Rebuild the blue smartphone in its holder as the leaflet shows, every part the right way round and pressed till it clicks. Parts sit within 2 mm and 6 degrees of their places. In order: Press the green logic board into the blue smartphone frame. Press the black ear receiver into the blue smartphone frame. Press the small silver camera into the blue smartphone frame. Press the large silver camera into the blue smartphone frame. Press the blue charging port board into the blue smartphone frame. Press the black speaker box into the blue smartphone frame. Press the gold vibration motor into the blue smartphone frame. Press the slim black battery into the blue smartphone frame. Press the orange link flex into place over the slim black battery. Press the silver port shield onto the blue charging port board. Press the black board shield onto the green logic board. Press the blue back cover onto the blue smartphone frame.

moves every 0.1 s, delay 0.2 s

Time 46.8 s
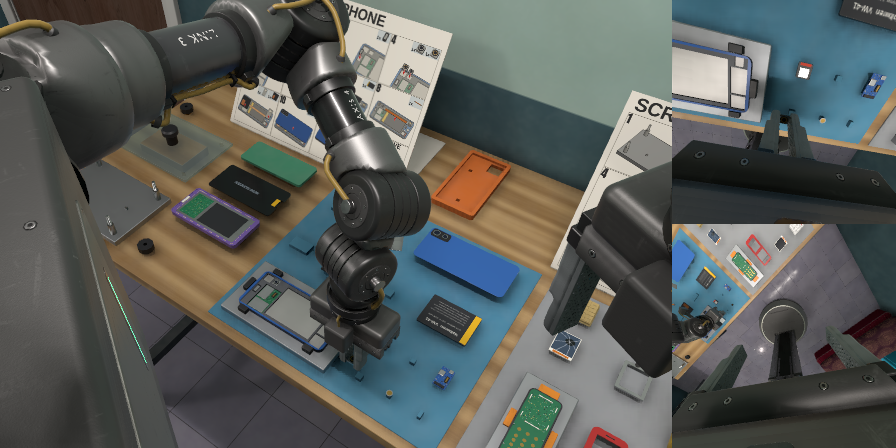C547 R541578290500600500543500410110e564509232 L504688364500600500581500441013e486588415

L460499548
L459501548500499500500
L460503546
L464504543
L472504533501500500500
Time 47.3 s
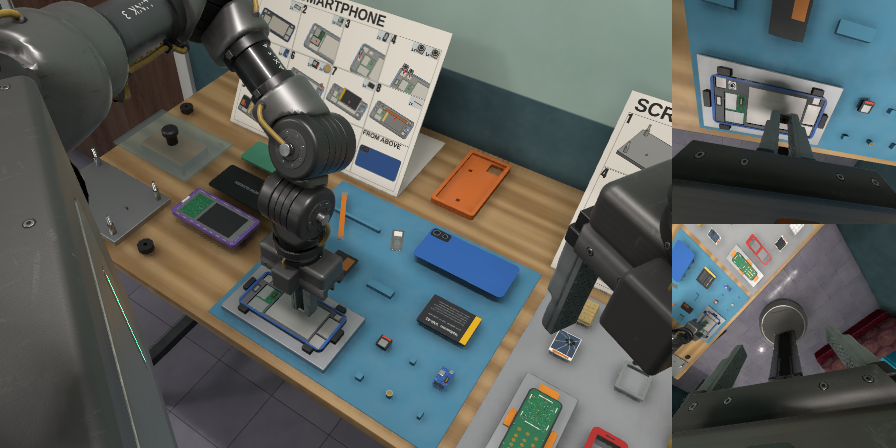C547 R541578290500600500543500410110e564509232 L485687387500600499581500442013e456583429

L480504524
L490505513
L496505506
L500504501
hold
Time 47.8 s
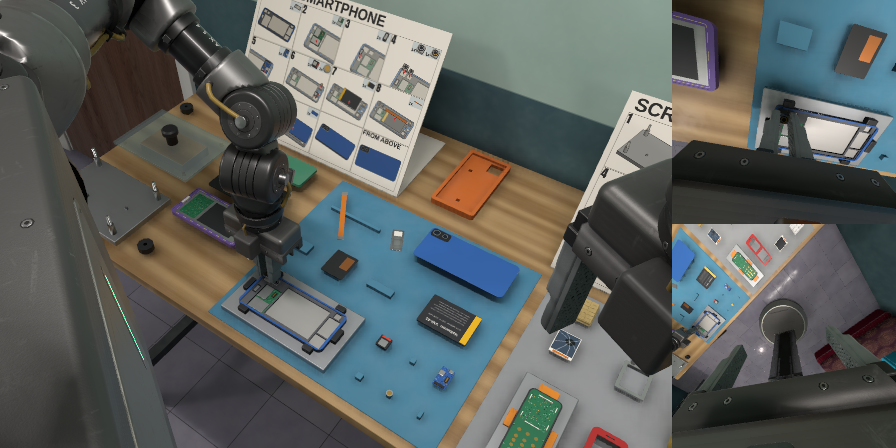C547 R541578290500600500543500410110e564509232 L472690403500600500581500442013e434581432

hold
hold
L500500499
L500501499
hold
L500501500e501498501
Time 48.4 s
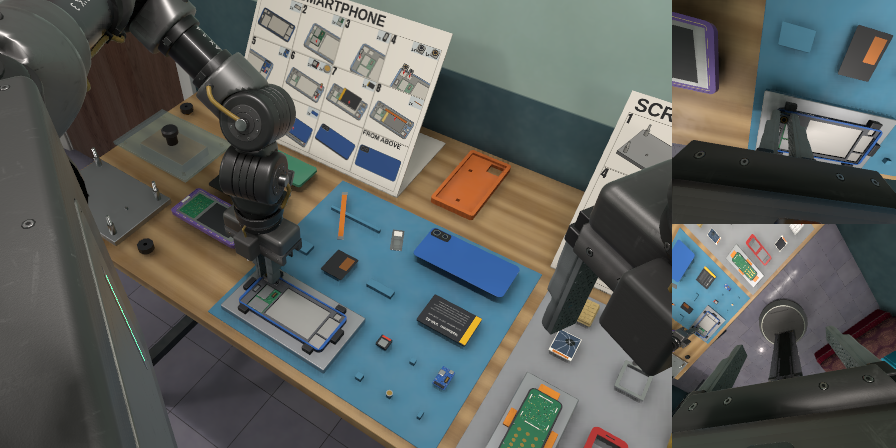C547 R541578290500600500543500410110e563509232 L472690402500600500582500442013e435581432

L500501500e501498501
L500501500500500500505e501500500
hold
hold
hold
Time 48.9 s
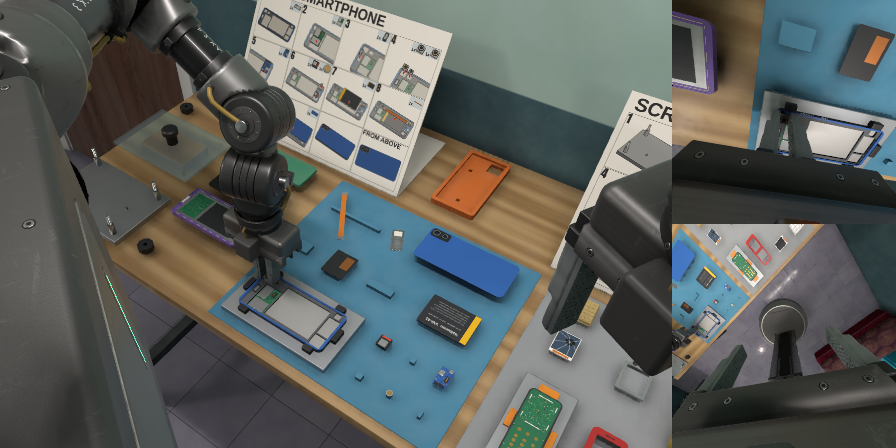C547 R541578290500600500543500410110e563509232 L472691402500600500582500442013e435581432

hold
L500499500
L500497500
L500496500
L500497500
L500498500
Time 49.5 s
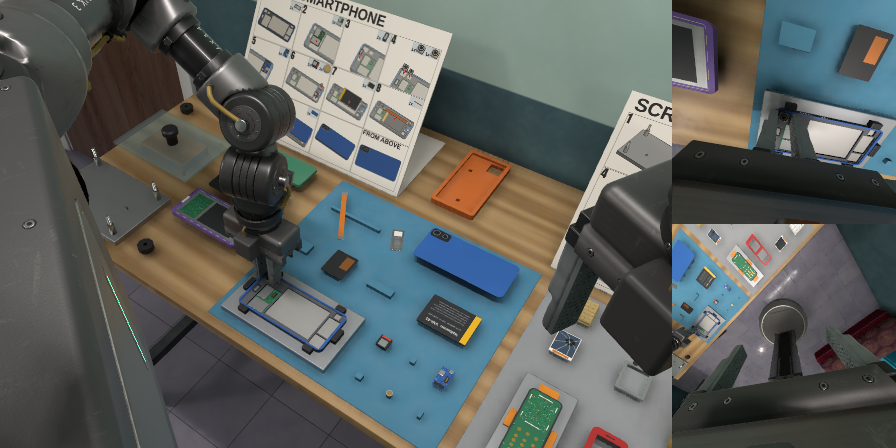C547 R541578290500600500543500410110e563509232 L472690402500600500582500442018e435581432

hold
hold
hold
L499500497500500500482
L499500495
L499501495
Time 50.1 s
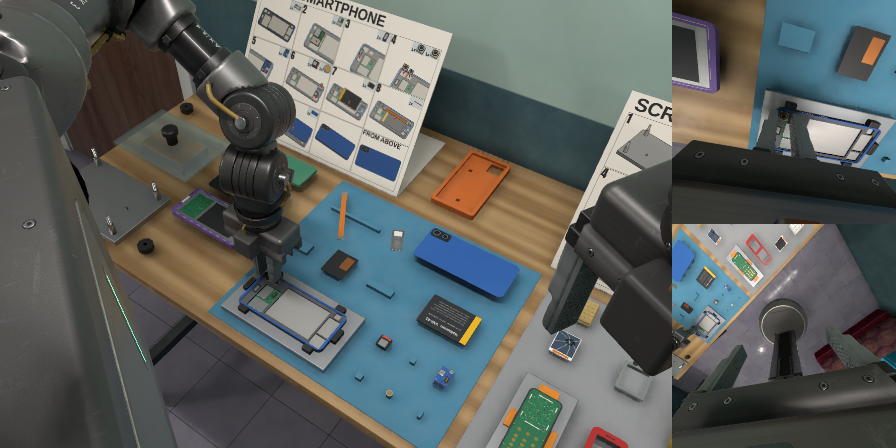C547 R541578290500600500543500410110e563509232 L472690403500600500582500442018e435581432

L499502498
L500503500
L500504500
L500504500
L500503500
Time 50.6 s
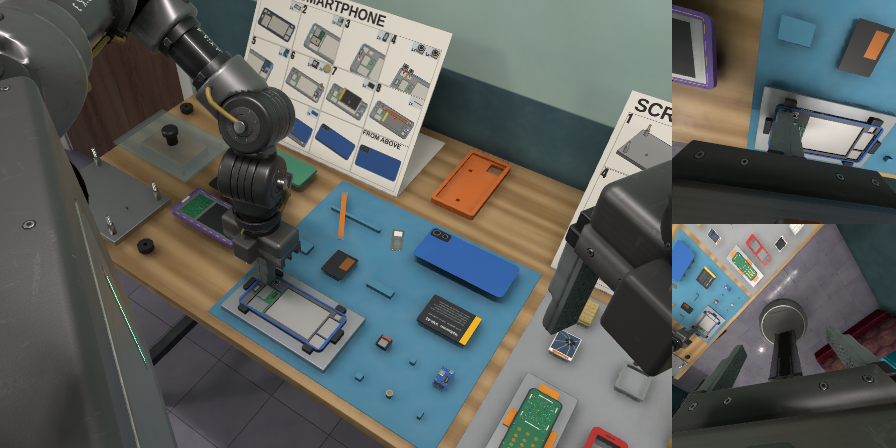C547 R541578290500600500543500410110e563509232 L472691401500600500582500442000e435581432

L500503500
hold
hold
L500497500
L501492499499499500540
L507491495500495500500
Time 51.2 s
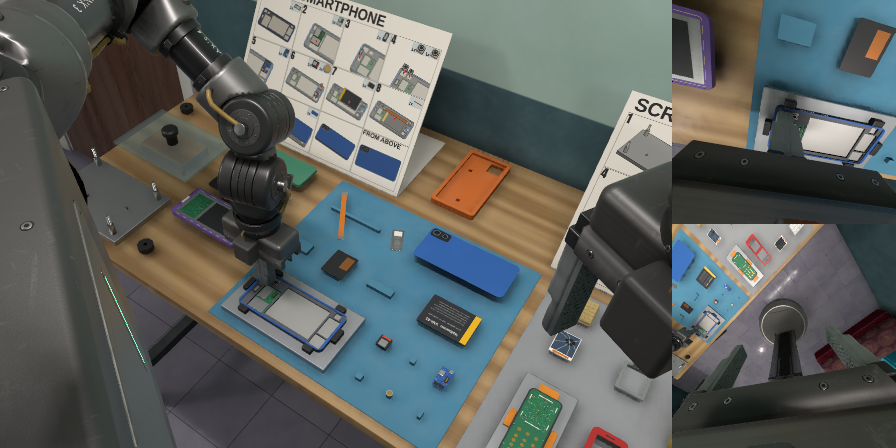C547 R541578290500600500543500410110e564509232 L472691401500600500582500442000e436582432

L515494489500489500500
L528496481500481500500e537501498
L540495475500474500500
L549495470500468500500
L551496467500465500500
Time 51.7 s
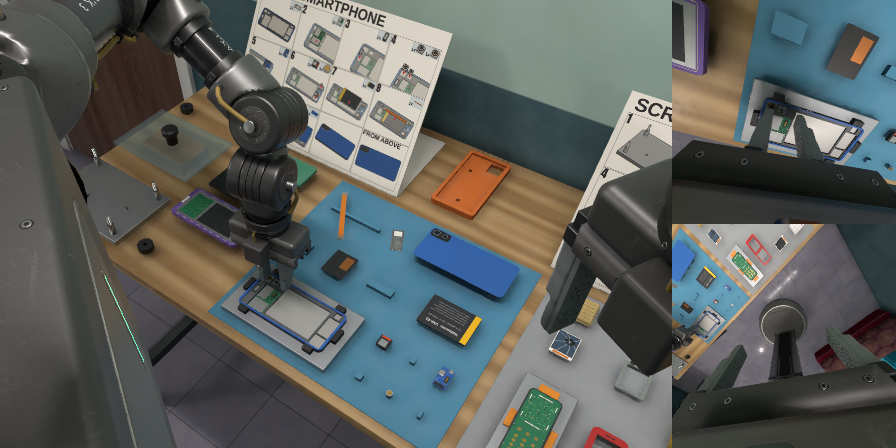C547 R541578290500600500543500410110e563509232 L480688396500600500591500459040e448582431

L552497466500464500500
L552498465500463500500
L552500465500463500500e559506471
L552501466500464501500
L554502466500464500500
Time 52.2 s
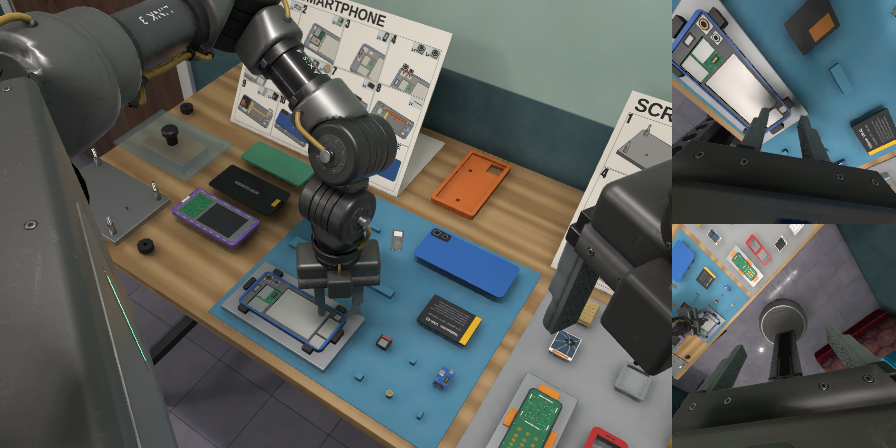C547 R541578290500600500543500410110e563509232 L503686381500600500599500512040e472585423

L552504466500464500500
L546504469500468500500
L540504474500472500500
L529503481500480499500
L519502488500487499500
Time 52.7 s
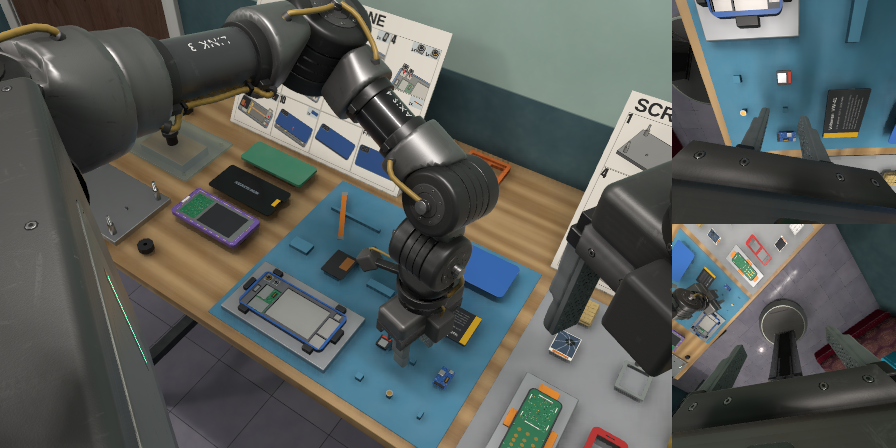C547 R541578290500600500543500410110e563509232 L531688363499600500571501570040e499591404

L508501495500494499500
hold
hold
L500500500500500500500
L500500500
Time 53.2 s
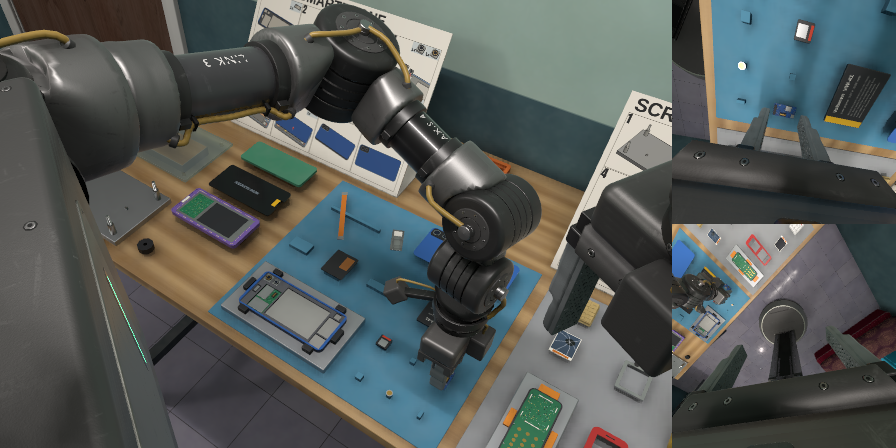C547 R541578290500600500543500410110e563509232 L538689359500600500559500581040e502592400

hold
L500503500
L500508500500499500500
L500511500
L500510500
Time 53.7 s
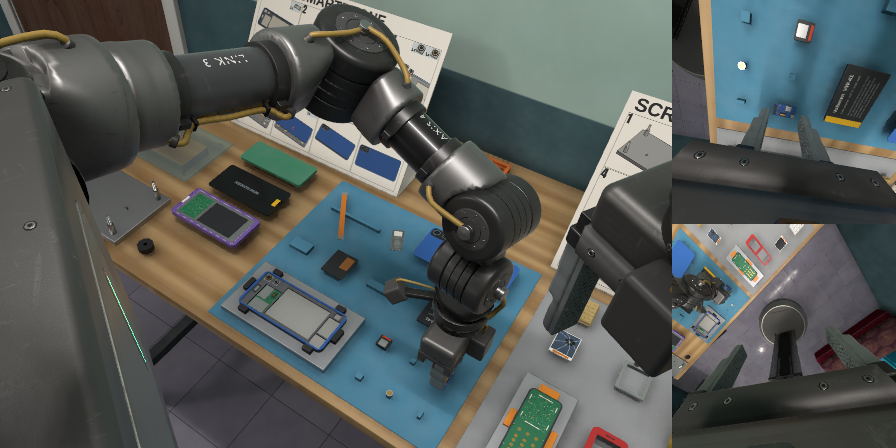C547 R541578290500600500543500410110e563509232 L538689359500600500559500581040e502593400

L500507500
hold
L500502499
hold
L500500500500500500497
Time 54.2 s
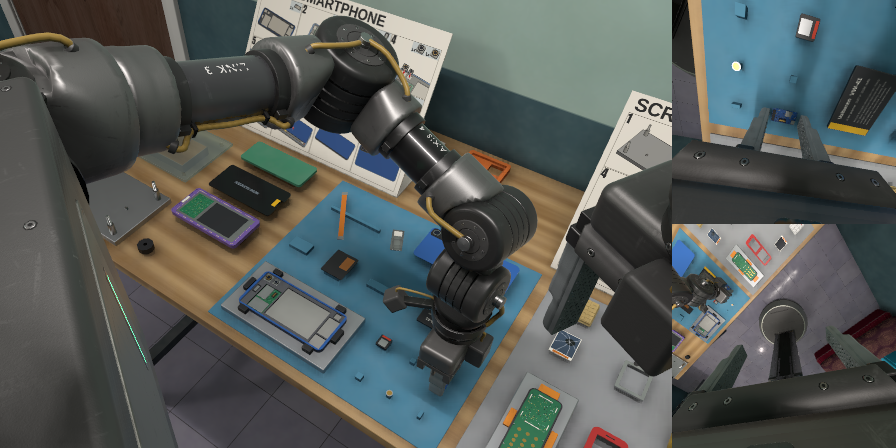C547 R541578290500600500543500410110e563509232 L538693359500600500558500582040e502595399

L500500500500500500508
L500500500500500500497
hold
hold
L499499500500500500497
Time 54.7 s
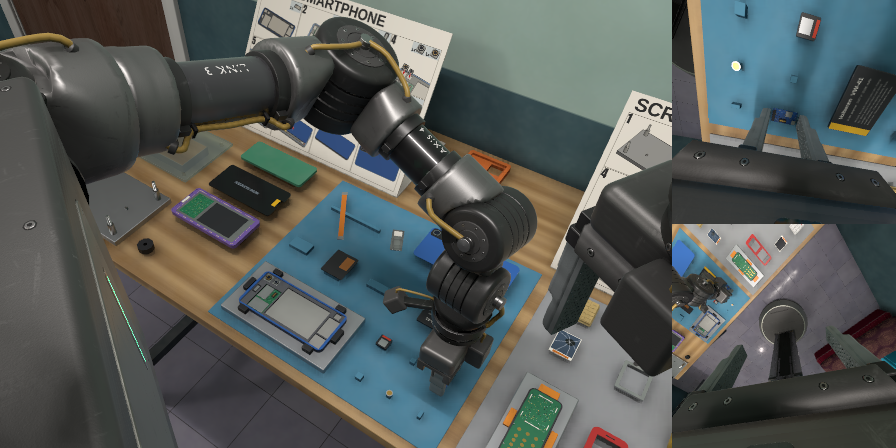C547 R541578290500600500543500410110e563509232 L538694359500600500558500581034e502596398

hold
hold
L500499500
L500498500e502495500
L500494500
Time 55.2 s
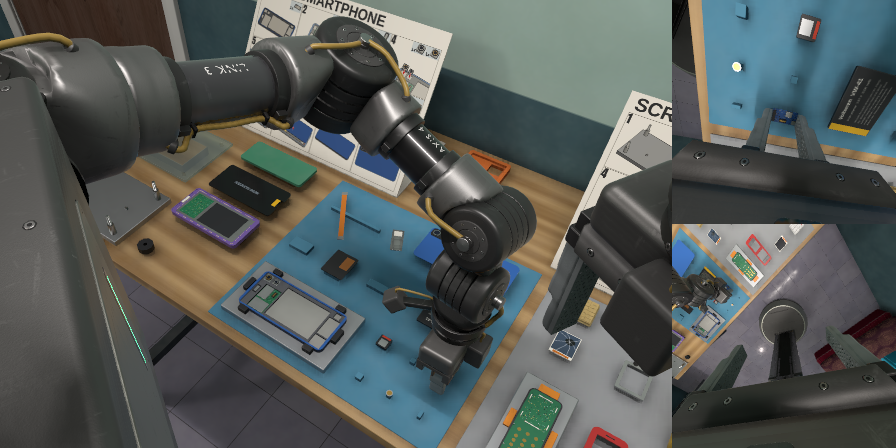C547 R541578290500600500543500410110e563509232 L537694359500600500558500581033e502595399

L500490500
L500488500
L500490500
L500494500
hold
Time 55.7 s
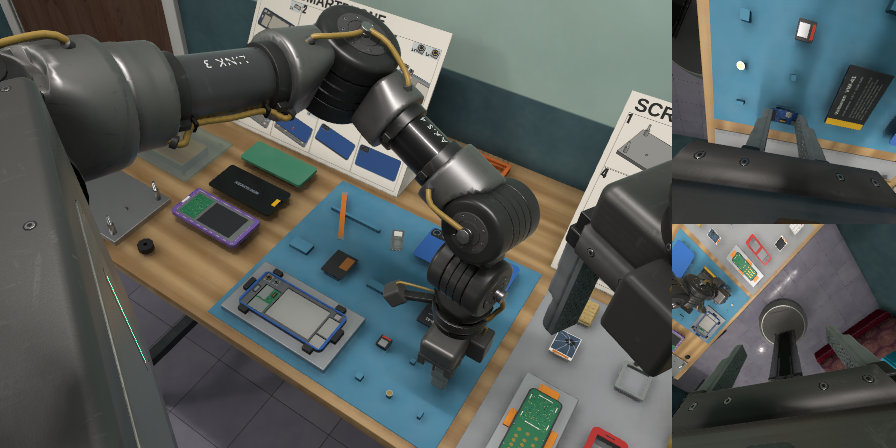C547 R541578290500600500543500410110e563509232 L538690359500600500558500581033e502592399

hold
hold
L498499501500505500500
L495499502500511500500
L490498505500521500500
L485498507500530500500
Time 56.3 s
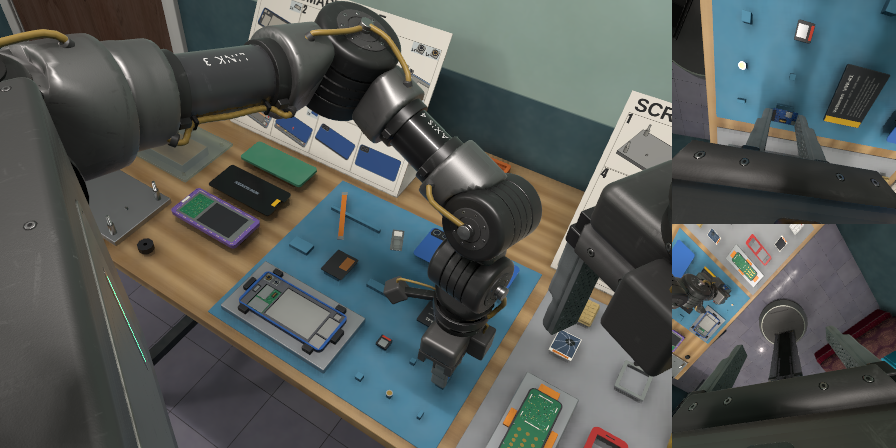C547 R541578290500600500543500410110e563509232 L537689359500600500560500580033e502591400

L482497510500539500500
L479497510500545500500e491487513
L478497510500547500500e490488513
L477498511500548500500e489488513
L477499511500548500500e488490513
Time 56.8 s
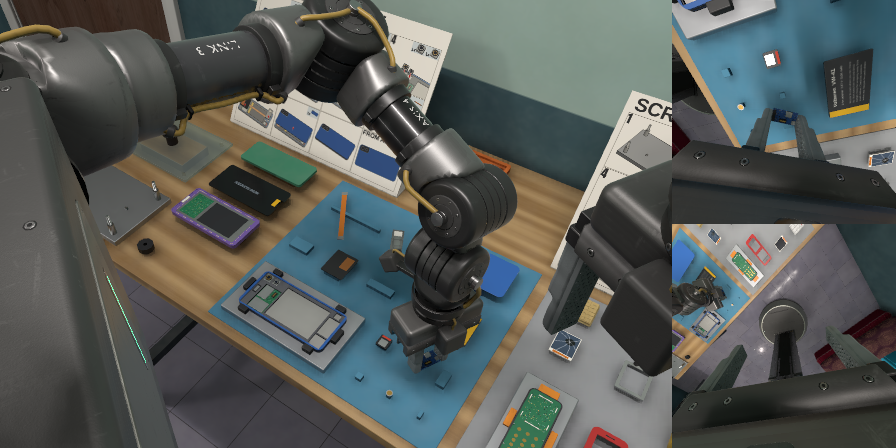C547 R541578290500600500543500410110e563509232 L530688363500600500593500537033e499588405

L478499511500548500500e488490513
L478499510500548500500e487492513
L478499511500548500500e486492513
L478500511500548500500e487493511
L478501511500547501500e487494511
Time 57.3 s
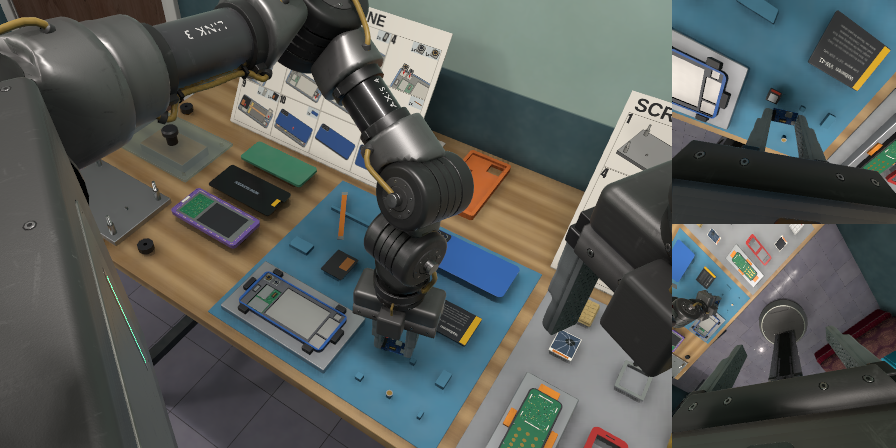C547 R541578290500600500543500410110e563509232 L518687369500600500586500449033e491582412

L478501510500548501500e481501514
L478501511500548500500e478504514
L477502511500548500500e479502513
L478502511500547500500e478504512
L479503510500546500500e476507512
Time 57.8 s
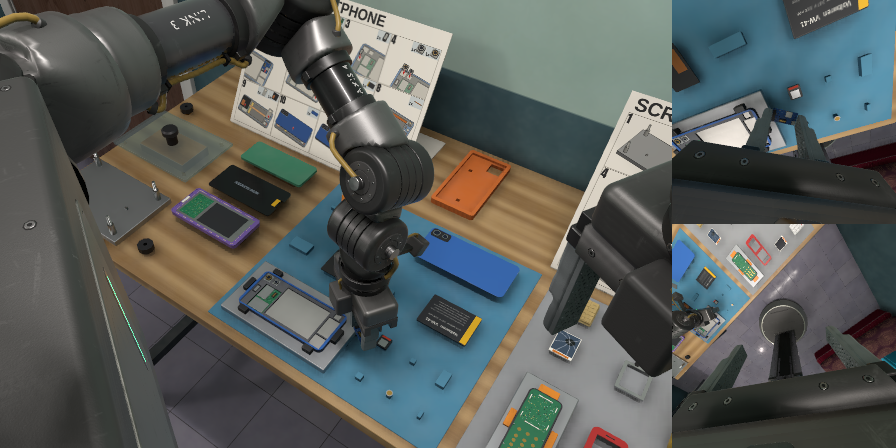C547 R541578290500600500543500410110e563509232 L508687373500600500528500404033e484582417

L480503509499542500500e477505511
L485503507500534500500
L489503505500524500500
L494504503500513500497
L498505501500505500500
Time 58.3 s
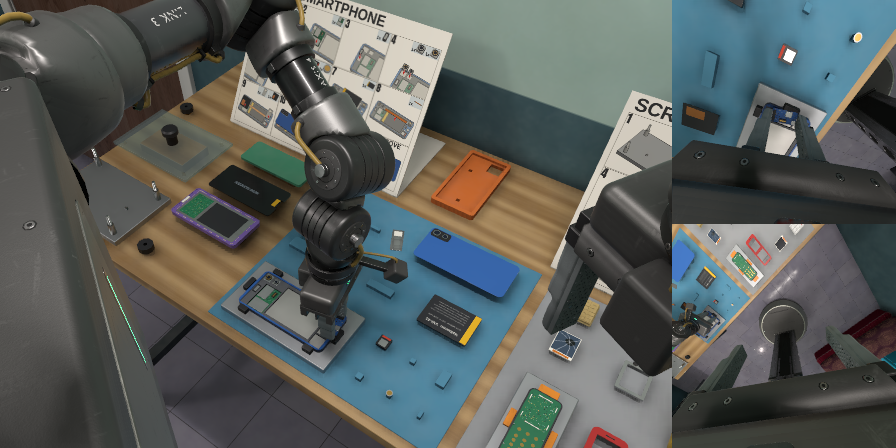C547 R541578290500600500543500410110e563509232 L498688378500600500456500410032e474583423

L500504500500501500500
hold
hold
hold
hold
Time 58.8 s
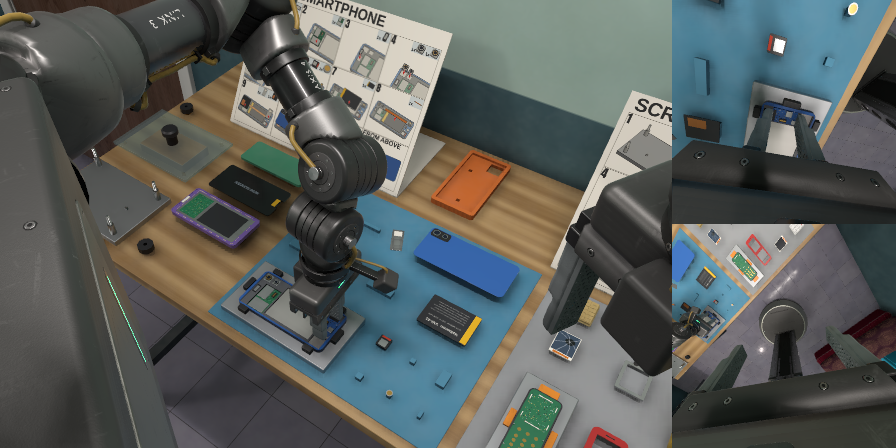C547 R541578290500600500543500410110e563509232 L496690379500600500445500416031e473584423

hold
L500501500500501500500
L500502500
L500503500
L500503500
hold
L500501499500500500507
hold
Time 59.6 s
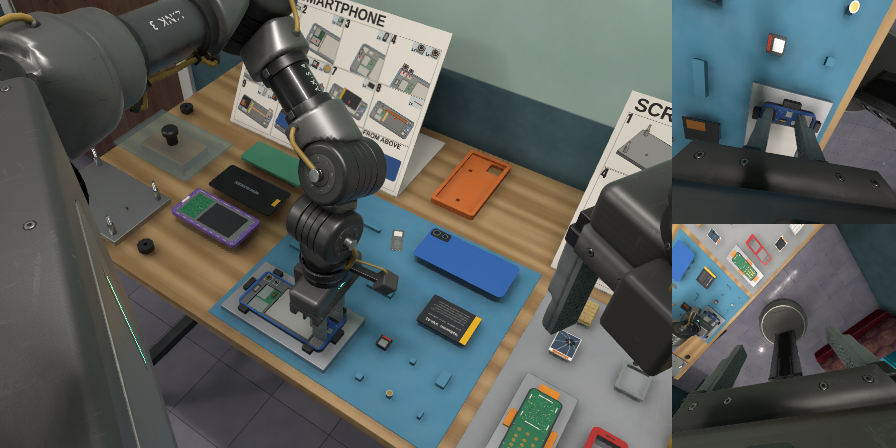C547 R541578290500600500543500410110e563509232 L496691379500600500445500417032e473585423

hold
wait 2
L500499500
L500497500
L500496500
L500495500
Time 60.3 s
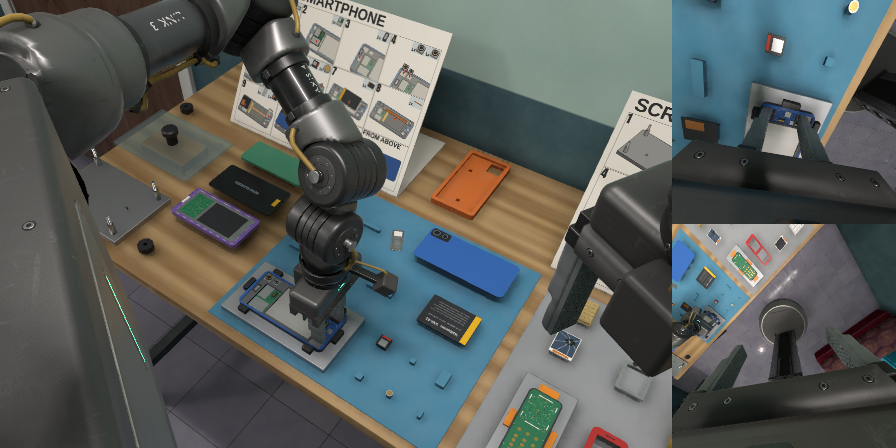C547 R541578290500600500543500410110e563509232 L496691379500600500445500417039e473585423

hold
hold
L500500500
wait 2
L500500500500500500462
hold
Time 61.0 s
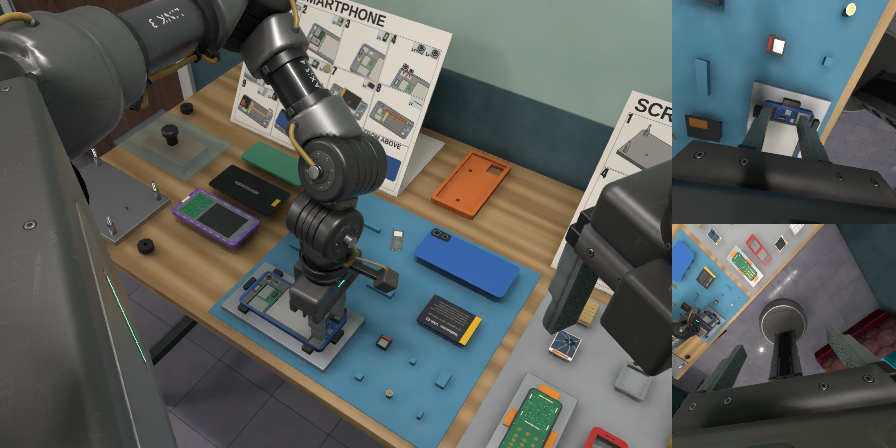C547 R541578290500600500543500410110e563509232 L496690379500600500445500417039e473584423

L501500501
hold
L501501501
L500503500
L499504500
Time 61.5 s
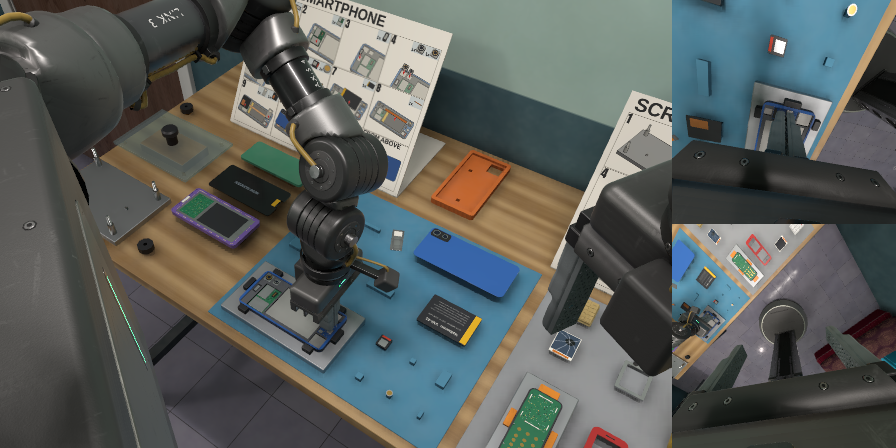C547 R541578290500600500543500410110e563509232 L497690379500600500444500417000e473584423

L500504500
L500504500
L500504500
hold
hold
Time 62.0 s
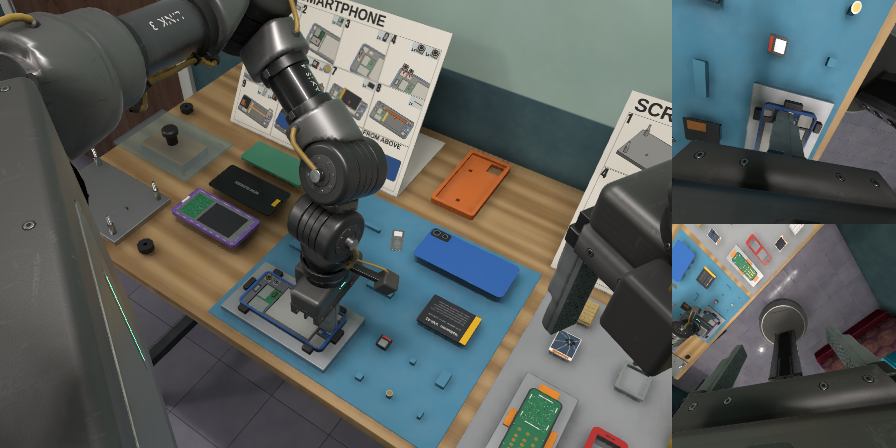C547 R541578290500600500543500410110e563509232 L497691379500600500445500417000e473585423

hold
L500497500
L500492500500499500526
L503491499500494500500
L506494498500488500500
L510496496500478500500
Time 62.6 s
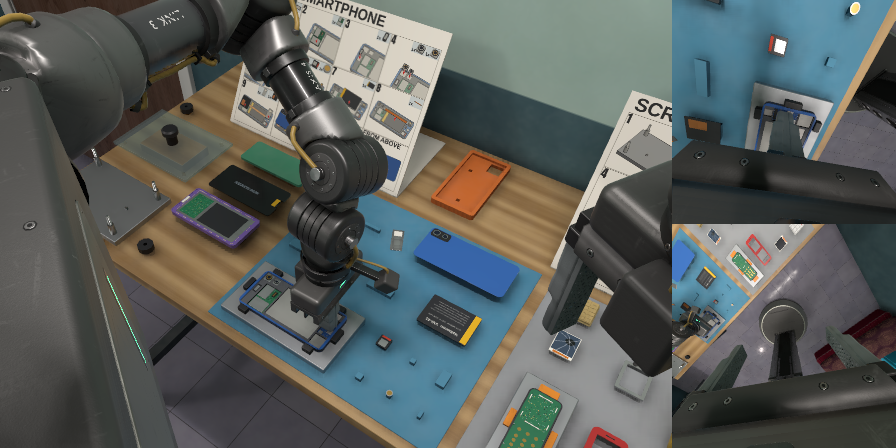C547 R541579290500600500543500410110e563509232 L497690379500600500445500417000e473584423

L514497495500470500500e511499495
L518498495500463500500e513501493
L519499495500460500500e514500493
L519500494500459500500
L519499494500459500500
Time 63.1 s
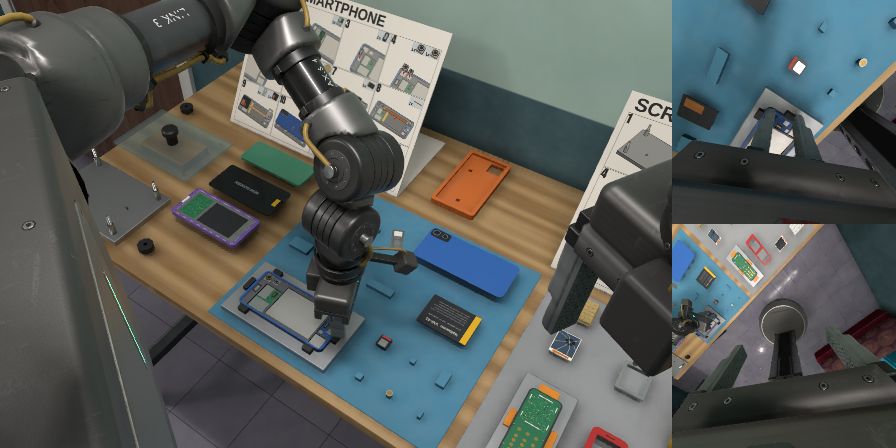C547 R541578290500600500543500410110e563509232 L503688378500600500490500401026e478584421

L519500494500458500500
L519501494500459500500
L518501495500462500500
L516501496500467500500
L511501497500476500500
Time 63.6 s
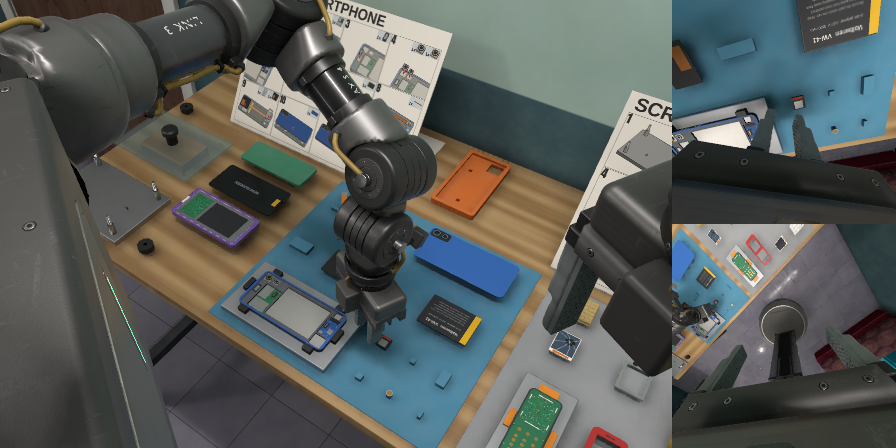C547 R541578290500600500543500410110e563509232 L512688375500600500552500415026e483586418

L506501498500485500500
L503500499500493500500
hold
hold
L500506500501500500500
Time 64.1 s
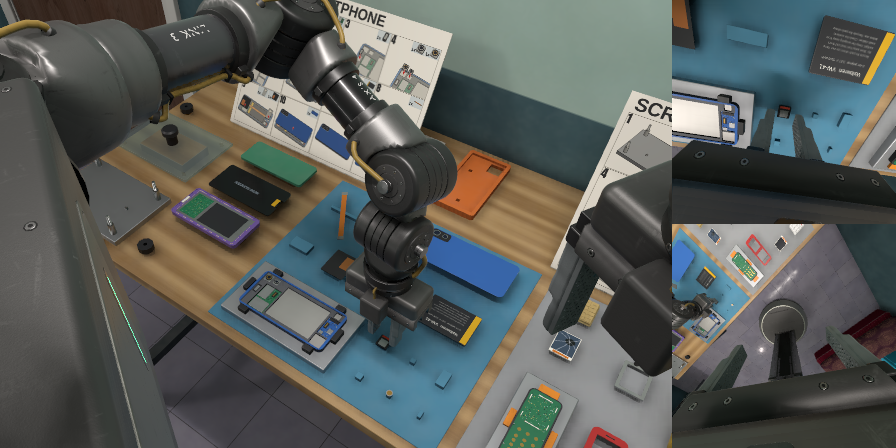C547 R541578290500600500543500410110e563509232 L517689374500600499580500440026e485588416

L499511500501499500500
L499512499
L500508500e501503498
L500505500e501500499
L500503500
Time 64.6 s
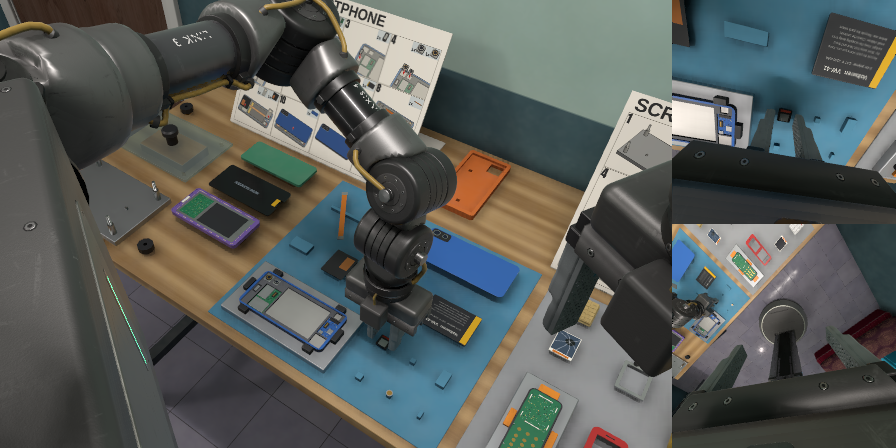C547 R541578290500600500543500410110e563509232 L517692374500600500581500441026e486590415

hold
hold
L500500500500500500497
L500500500500500500508
L500500500500500500508
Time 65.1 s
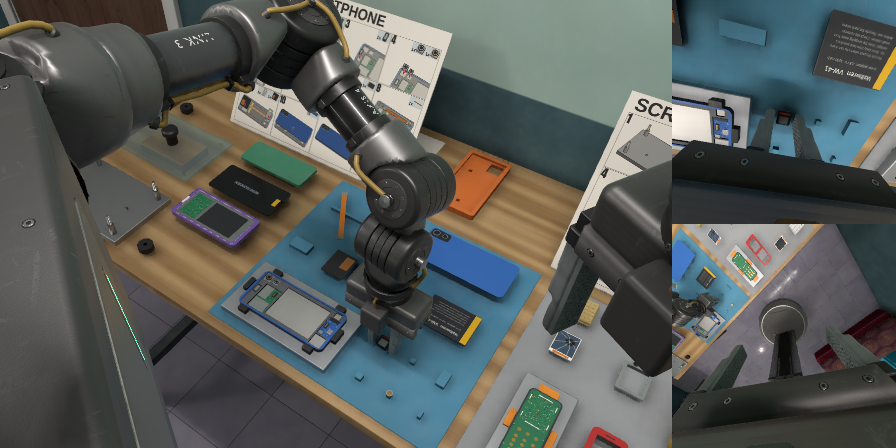C547 R541578290500600500543500410110e564509232 L517693374500600500581500441026e486591414

L500500500500500500497
hold
L499500500500500500497
hold
hold
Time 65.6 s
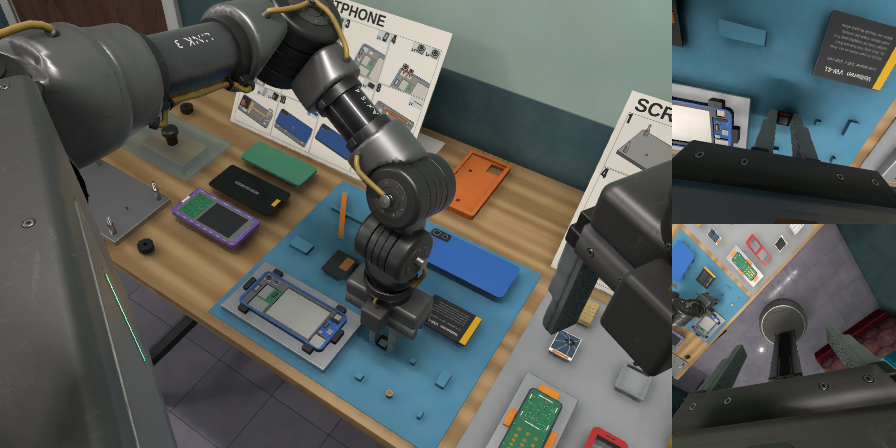C547 R541578290500600500543500410110e564509232 L517693374500600500580500441018e486591414

L500499500
L500498500
L500496500
L500492499
L500489500
L501489500
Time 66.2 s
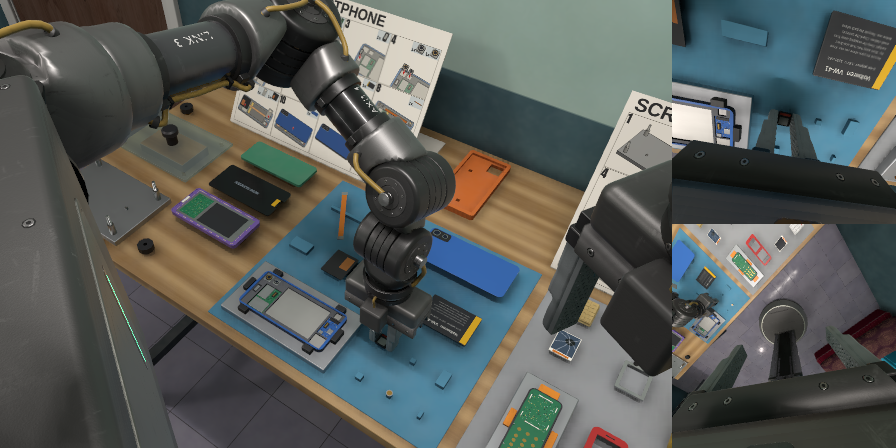C547 R541578290500600500543500410110e564509232 L517693374500600500581500441018e486590414

L500491500
L500495499
hold
hold
L498500500500504500500
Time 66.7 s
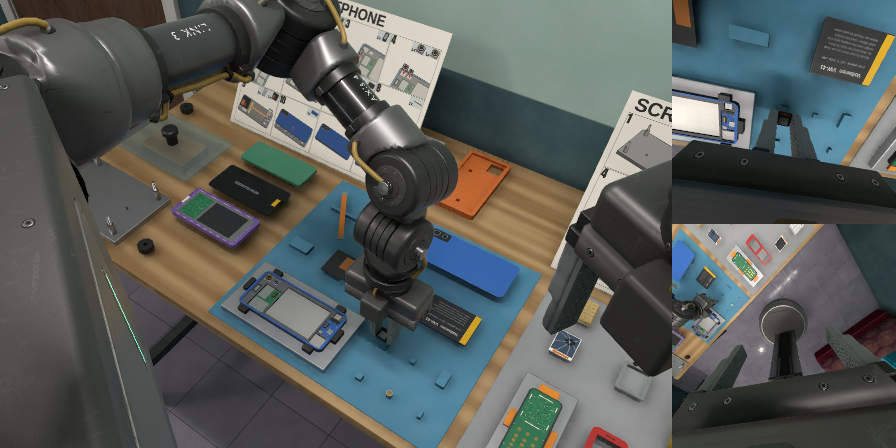C547 R541578290500600500543500410110e564509233 L517688373500600500581500441018e486587415

L495499500500509500500
L490498500500518500500
L485498500500527500500
L480498500500535500500
L478498499499539500500e491494507
L477499499499541500500e491494507
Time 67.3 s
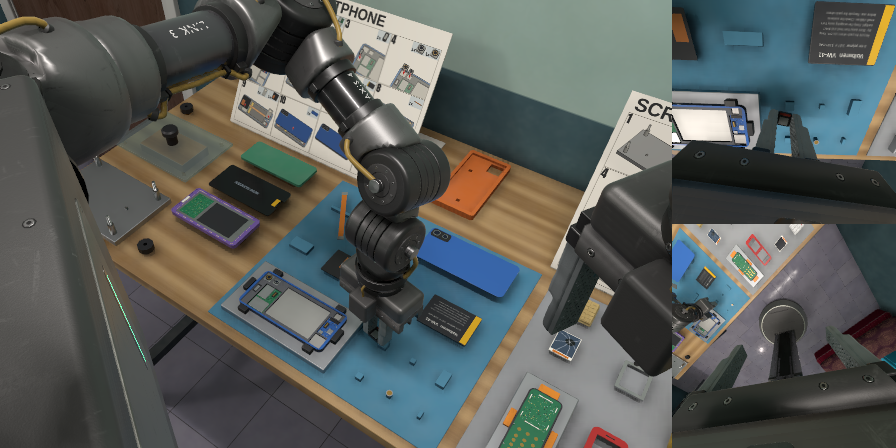C547 R541578290500600500543500410110e564509233 L513688373500600500565500424018e484587416

L477500500500542500500
L477500500500542500500
L477501499500541500500
L477502499500539500500
L480502499500537500500
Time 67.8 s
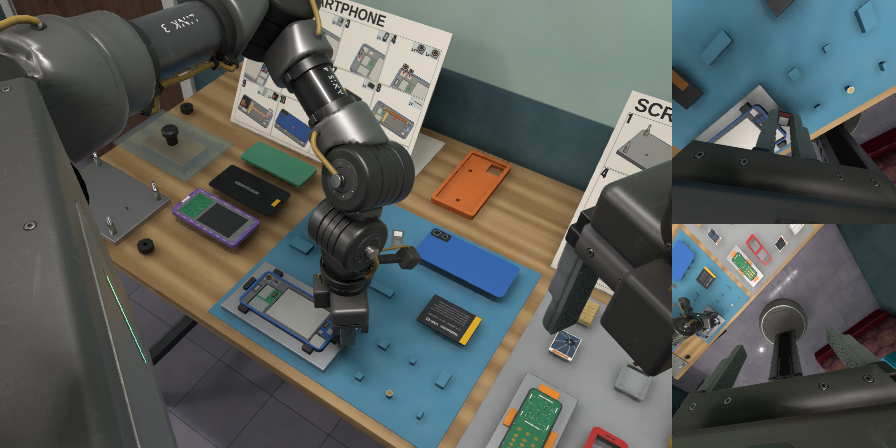C547 R541578290500600500543500410110e563509232 L501687373500600500492500400018e478585420

L484502500500529500500e494499503
L489502500500520500500
L494503500500511500500
L498505500
L499504500500501500500
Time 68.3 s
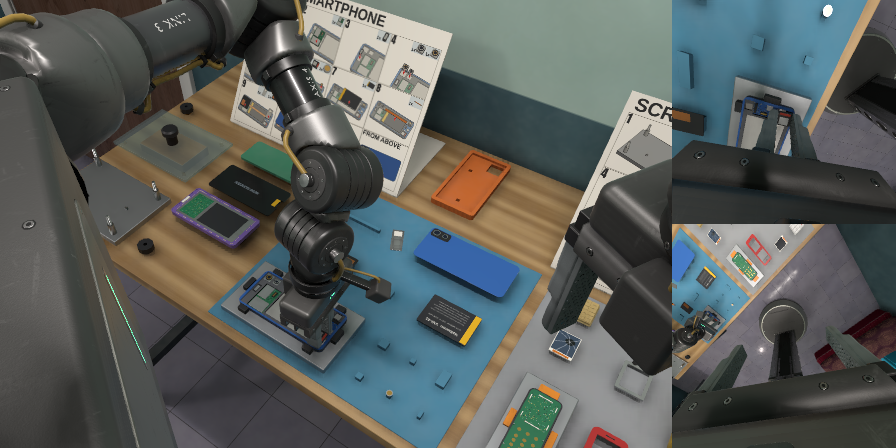C547 R541578290500600500543500410110e563509232 L493688373500600500446500416018e475585422

L500502500
hold
hold
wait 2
L500501500500501501500
hold
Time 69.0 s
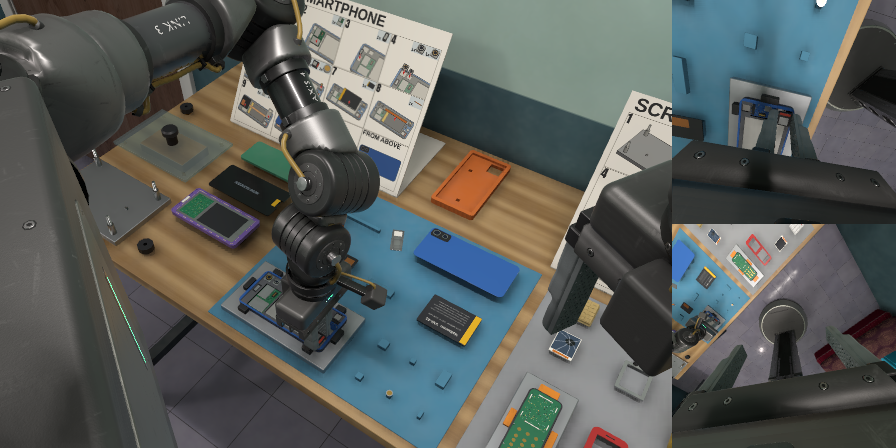C547 R541578290500600500543500410110e563509232 L492690373500600500443500418018e475586422

L500502500
hold
L500501500500500499505
hold
hold
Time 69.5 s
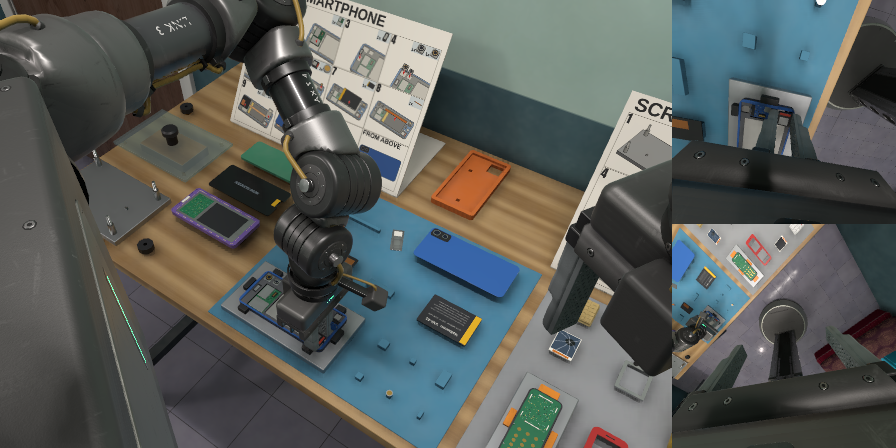C547 R541578290500600500543500410110e563509232 L492690373499600500442500419018e475586421

hold
hold
L500500500
L500499500
L500498500
L500497499
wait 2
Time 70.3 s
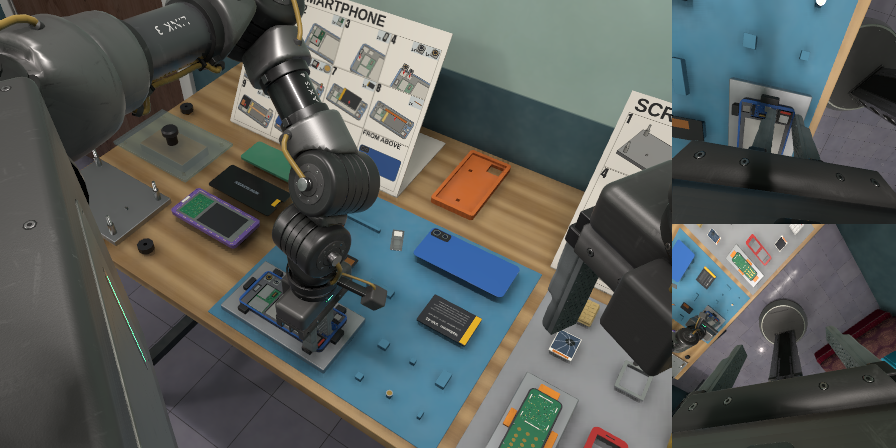C547 R541578290500600500543500410110e563509232 L492690373500600500442500419023e475586422

hold
L500500501500500500477
hold
L499501501
L499502500
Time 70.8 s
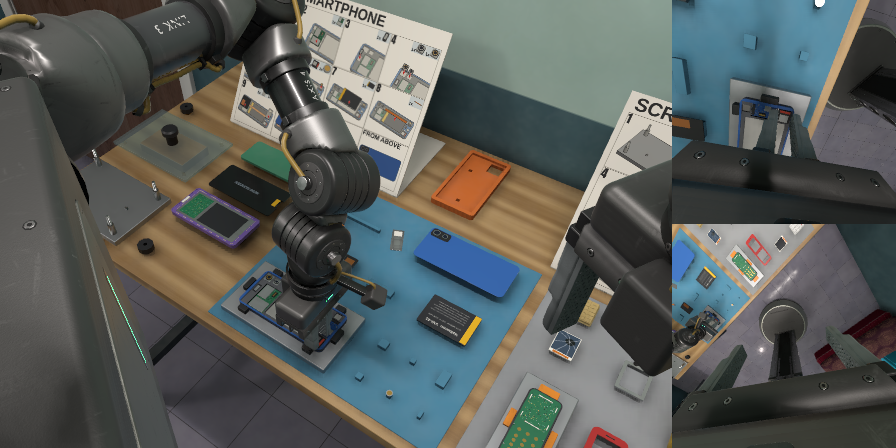C547 R541578290500600500543500410110e563509232 L492690373500600500442500419011e475586422

L500503500
L500504500
L500504500
L500504500
hold
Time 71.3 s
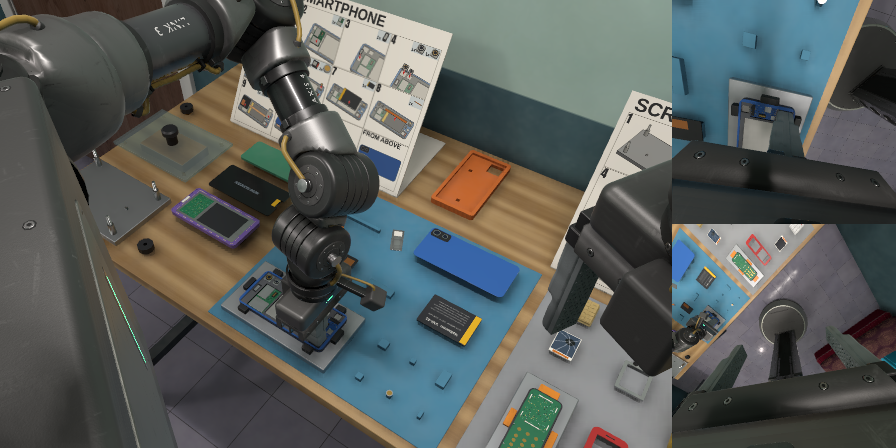C547 R541578290500600500543500410110e563509232 L492691373500600500442500419000e474587422

hold
hold
L500497500
L502492499500499500516
L508491494500494500500
L516493486500487500500
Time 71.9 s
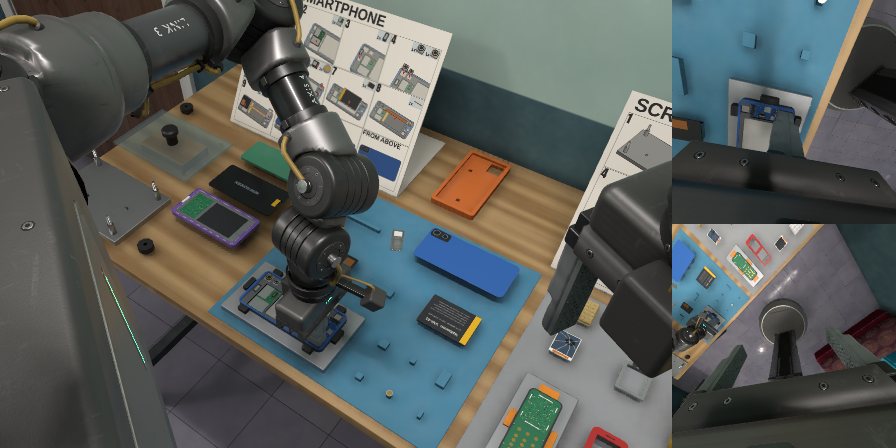C547 R541578290500600500543500410110e563509232 L492691373500600500442500419000e474587422

L529496475500477500500
L540497467500470500500
L545500462500467501500
L541503465500469501500e541506466
L531503474500476500500e529505473
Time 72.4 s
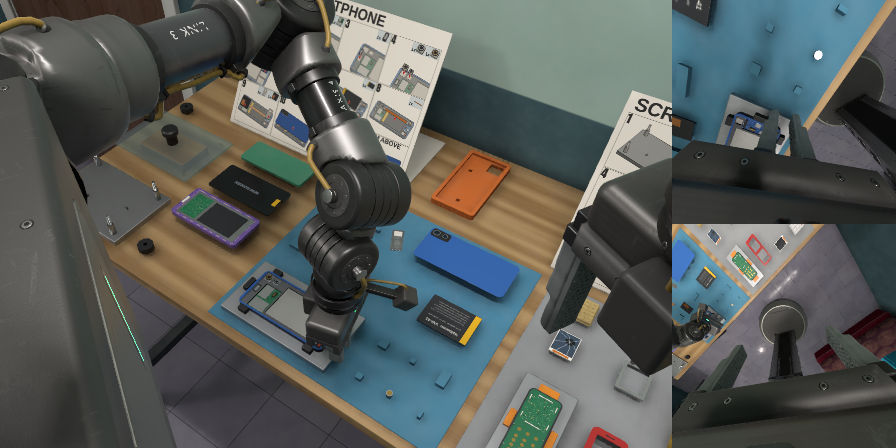C547 R541578290500600500543500410110e563509232 L503688365500600500467500405016e487587415

L519502484500484499500e517502483
L509501492500492499500e508501492
hold
hold
hold
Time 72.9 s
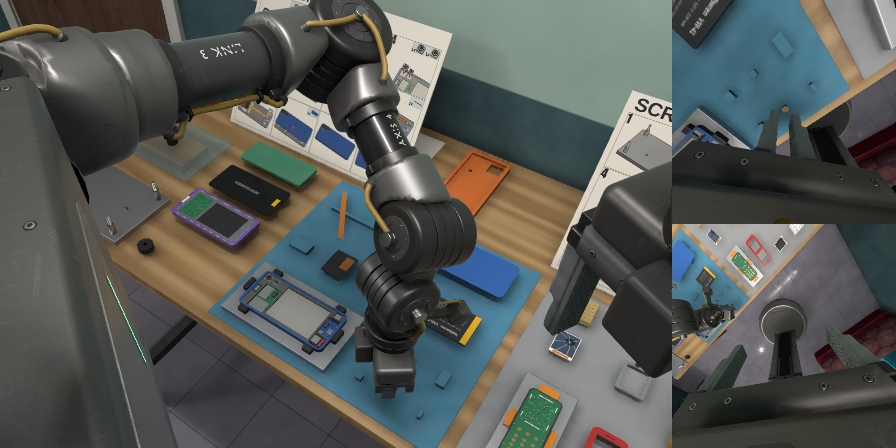C547 R541578290500600500543500410110e563509232 L517689353500600500504500400016e500589403

hold
L499505500
L499511500
L499512500
L500509500500499500500
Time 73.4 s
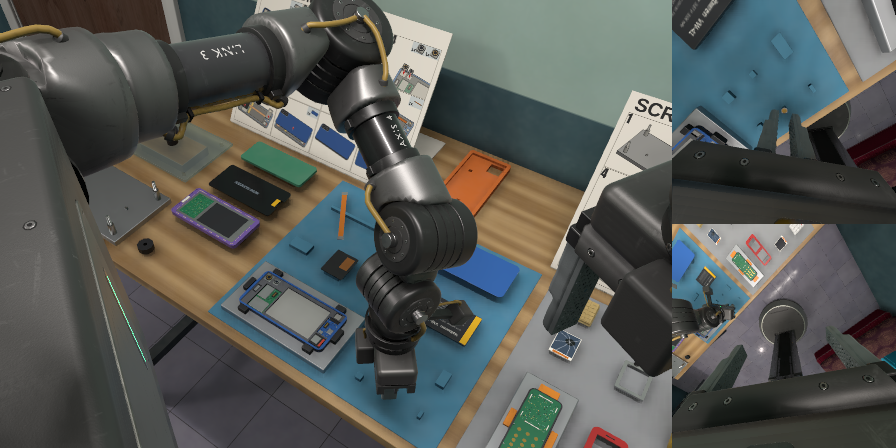C547 R541578290500600500543500410110e563509232 L517690353500600500504500400016e500589403

L500505500
L500503500
hold
hold
hold
